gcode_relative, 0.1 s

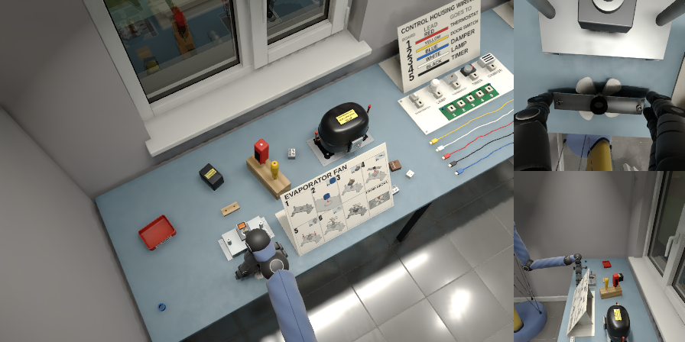R 343 -744 32, 0 1 -100, -86 -50 0, 152, tips 0 -92 177, 15 90 178, -15 91 178. Base. Camera 272 -321 1642, 6 -44 -89, -100 -4 -4

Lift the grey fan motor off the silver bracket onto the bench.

G91 G1 X0.1 Y0.3 Z14.0
